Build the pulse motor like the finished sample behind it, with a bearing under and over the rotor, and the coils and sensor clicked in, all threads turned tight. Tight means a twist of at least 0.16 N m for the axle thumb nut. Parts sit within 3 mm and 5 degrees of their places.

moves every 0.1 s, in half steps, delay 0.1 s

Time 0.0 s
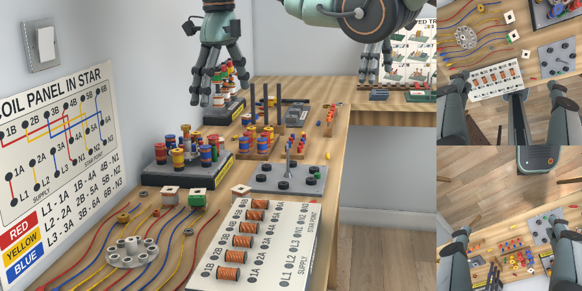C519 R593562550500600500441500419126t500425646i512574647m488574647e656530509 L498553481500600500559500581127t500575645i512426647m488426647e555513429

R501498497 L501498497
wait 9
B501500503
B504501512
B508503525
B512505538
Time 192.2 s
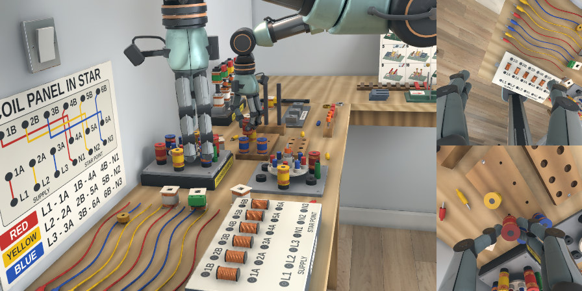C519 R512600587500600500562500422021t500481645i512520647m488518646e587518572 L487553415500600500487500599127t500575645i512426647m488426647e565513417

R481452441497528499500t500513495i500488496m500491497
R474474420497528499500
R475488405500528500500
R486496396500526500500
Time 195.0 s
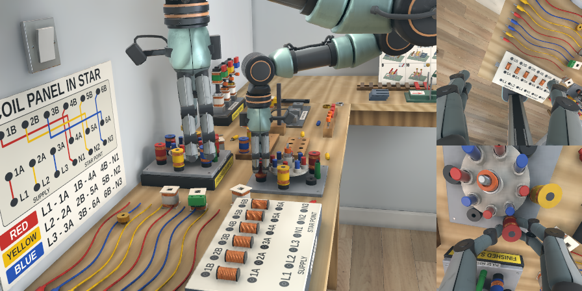C519 R517611528499600498498498400017t500483644i512519646m488516645e595535536 L488552414500600500487500599127t500575645i512426647m488426647e565512417

hold
R504528499
R504528499
hold
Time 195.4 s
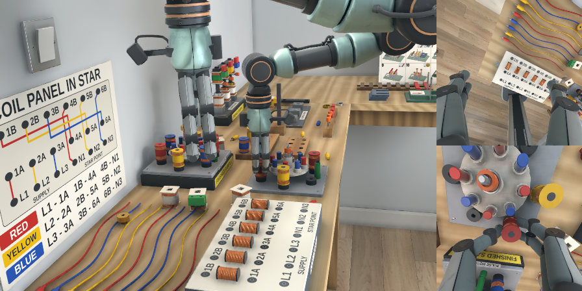C519 R517611528499600498498498400017t500483643i512519645m488516645e595535536 L488552414500600500487500599127t500575645i512426647m488426647e564512416

R504526499
R504518499
R504510499
R504500499
R504494499
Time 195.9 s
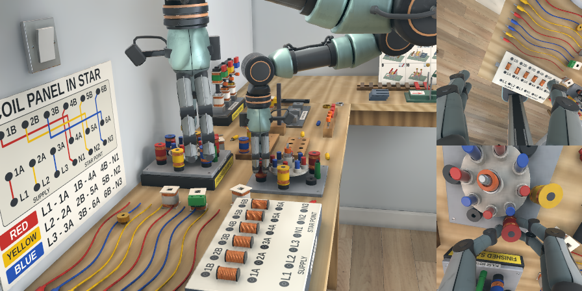C519 R517611528500600498498498400017t500483643i512519645m488516645e595536536 L487553414500600500486500599127t500575645i512426647m488426647e564512416

R503492497
hold
hold
hold
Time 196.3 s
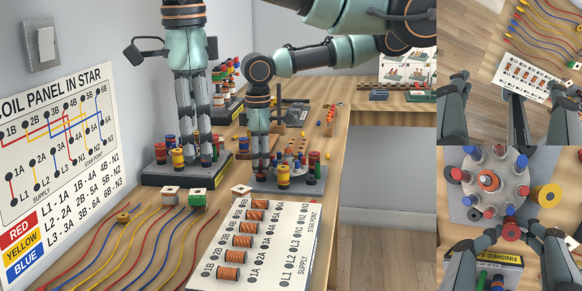C519 R517611528500600497498497400017t500483643i512519646m488516645e596536536 L487553415500600500486500599127t500575645i512426647m488426647e565513417

R501496497t500531482i500473488m500475488
R501498497t500512496i500490497m500491497
Rt500499500i500501500m500501500
R504496499t500498500i500502500m500502500
R502492499t500498499i500503500m500503500
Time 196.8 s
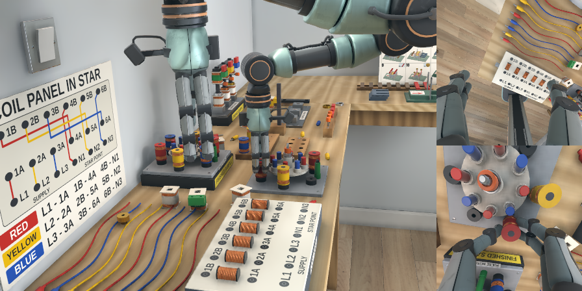C519 R517610528500600498498498400020t500481644i512520646m488517646e595536536 L487553415500600500487500599127t500575645i512426647m488426647e565513417

R502486499t500497500i500504500m500504500
R503472503500504500500t500494500i500505500m500508500
R506460509500508500500t500493501
R506454526500514500500t500495501
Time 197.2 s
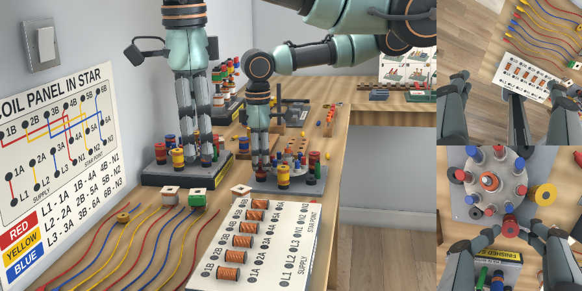C519 R517608528500600498497498400029t500477644i512524646m488522646e596536537 L487553415500600500487500599127t500575645i512426647m488426647e565513417

R508460546502518499500
R509470572502524499500t500499501m500501501
R513484587500526500500
R514492600500526500500
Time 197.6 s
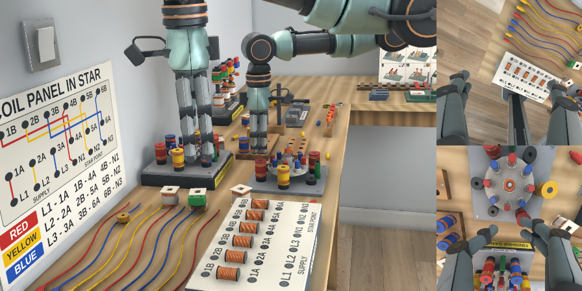C519 R519599537500600499484499401037t500472645i512526646m488527646e598533547 L487553414500600500486500599127t500575645i512426647m488426647e565513417

R512498601500526500500
R513504598502528499500
R514508594502528499500
R511518577502526499500
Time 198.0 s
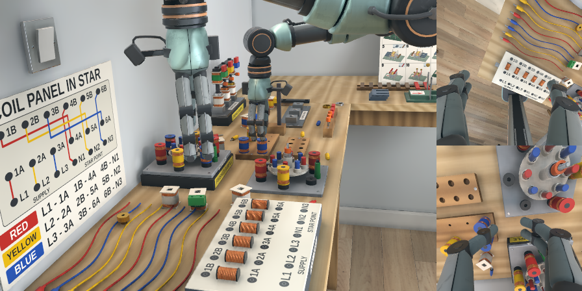C519 R521599559500600499465499406038t500472646i512526646m488527647e599525565 L487553415500600500487500599127t500575645i512426647m488426647e565513417

R508526557503522501500
R507528534501516502500
R506522515500510500500
R503510503
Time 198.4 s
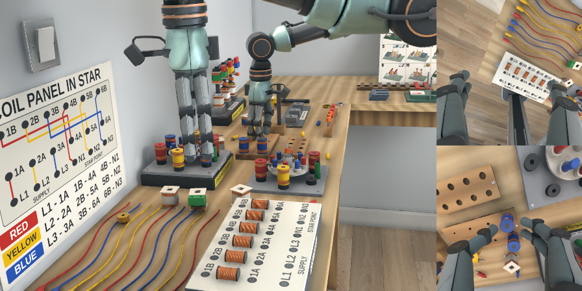C519 R522605572500600500450499413038t500472646i512526646m488527647e599522570 L487553415500600500487500599127t500575645i512426647m488426647e565513416

hold
hold
hold
R502504499
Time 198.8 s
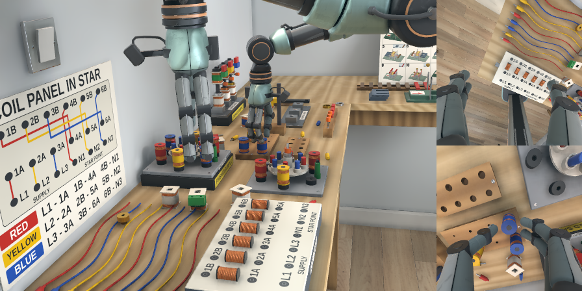C519 R522606572500600500449500414038t500472646i512526646m488527647e598522570 L487553415500600500486500599127t500575645i512426647m488426647e565513416

R500512500
R500518500
R500520500
R500516500
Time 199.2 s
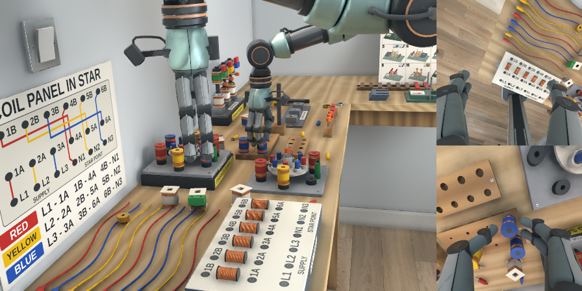C519 R522609573500600500449500414038t500472646i512526646m488527647e597523568 L487553415500600500487500599127t500575645i512426647m488426647e565513417

R502510499
hold
hold
hold
Rt500505500i500496501m500495500
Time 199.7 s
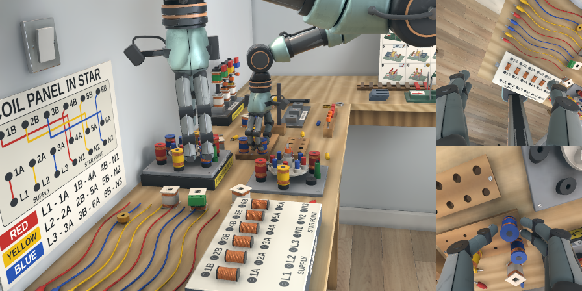C519 R522612573500600500449500414038t500472646i512526646m488527647e596524566 L487553415500600500486500599127t500575645i512426647m488426647e565513417

hold
Rt500505500i500496500m500495500
Rt500505500i500494500m500495500
Rt500505500i500494500m500495500
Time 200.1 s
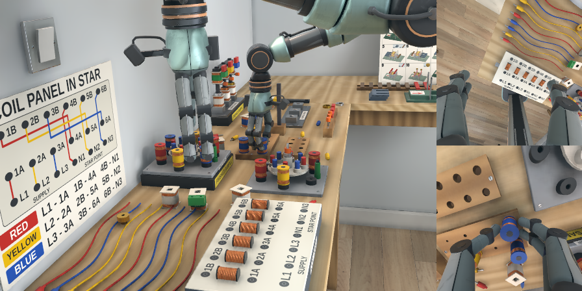C519 R522612573500600500449500414029t500477646i512523647m488523647e596524566 L487553415500600500487500599127t500575645i512426647m488426647e565513417

Rt500505500i500495500m500495500
Rt500499500i500499500m500495500
Rt500503499i500497499m500498499
Rt500508497i500493498m500495498
Rt500514495i500490497m500493497
